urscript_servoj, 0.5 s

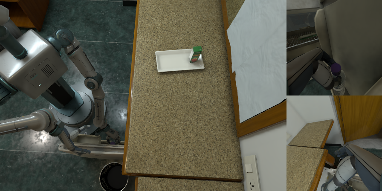R joints 150 47 46 123 68 61 -44, 547 -84 908, 42 67 -61, 57 -72 -40, 93, tips 15 -10 122, 21 103 119, 4 105 123, -13 105 119, -28 101 98. L joints 48 -3 41 39 -13 42 -11, 518 -14 289, 23 -46 -86, -90 -44 0, 36, tips 15 -21 122, 21 -71 123, 4 -74 123, -12 -72 120, -28 -76 107. Torso joints 593. Camera 829 -40 1821, -23 29 -93, 77 64 0
servoj([2.6165, 0.8162, 0.8088, 2.1553, 1.1838, 1.0663, -0.7623]) # right
rq_move(0) # right
set_thumb([0.015, -0.010, 0.122]) # right
set_index([0.021, 0.103, 0.119]) # right
set_middle([0.004, 0.105, 0.123]) # right
set_ring([-0.013, 0.105, 0.119]) # right
set_little([-0.028, 0.101, 0.098]) # right
servoj([0.8326, -0.0474, 0.7144, 0.6822, -0.2328, 0.7369, -0.1878]) # left
rq_move(156) # left
set_thumb([0.015, -0.021, 0.122]) # left
set_index([0.021, -0.071, 0.123]) # left
set_middle([0.004, -0.074, 0.123]) # left
set_ring([-0.012, -0.072, 0.120]) # left
set_little([-0.028, -0.076, 0.107]) # left
set_torso([0.593])

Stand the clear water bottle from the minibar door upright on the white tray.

rq_move(177) # left
set_thumb([0.015, -0.022, 0.122]) # left
set_index([0.021, -0.069, 0.123]) # left
set_middle([0.004, -0.064, 0.123]) # left
set_ring([-0.013, -0.060, 0.120]) # left
set_little([-0.028, -0.064, 0.108]) # left
